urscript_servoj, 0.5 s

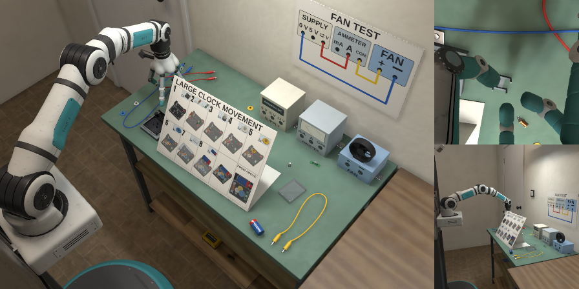R joints -25 64 55 0 61 59, 703 299 899, 0 0 -100, 82 -57 0, 33, tips 0 -25 132, 108 -35 133, 14 20 132, -14 20 132, -108 -35 133. Torso joints 727. Base. Camera 52 -770 2051, 39 49 -78, 72 -69 -6
servoj([-0.4323, 1.1198, 0.9558, 0.0007, 1.0626, 1.0376])
rq_move(201)
set_thumb([0.000, -0.025, 0.132])
set_index([0.108, -0.035, 0.133])
set_middle([0.014, 0.020, 0.132])
set_ring([-0.014, 0.020, 0.132])
set_little([-0.108, -0.035, 0.133])
set_torso([0.727])
set_base([0.000, 0.000, 0.0000])

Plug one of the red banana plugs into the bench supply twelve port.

servoj([-0.4331, 1.1167, 0.9602, 0.0004, 1.0615, 1.0387])
rq_move(200)
set_thumb([0.000, -0.025, 0.133])
set_index([0.113, -0.037, 0.129])
set_middle([0.015, 0.021, 0.133])
set_ring([-0.014, 0.021, 0.133])
set_little([-0.114, -0.037, 0.127])
set_base([0.091, -0.010, 0.0096])
